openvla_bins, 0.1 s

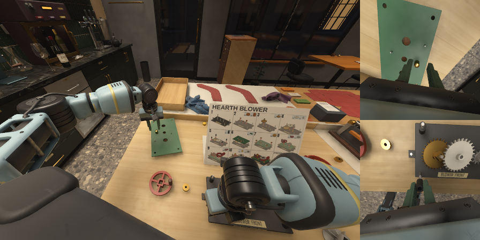R 123 275 370, 0 75 66, 99 -10 12, 17. L -140 42 658, 0 76 65, -99 11 -13, 36. Base. Camera 561, 0 -76 -65

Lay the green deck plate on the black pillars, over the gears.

128 128 128 128 128 128 0 128 126 134 129 139 138 82 128 128 128
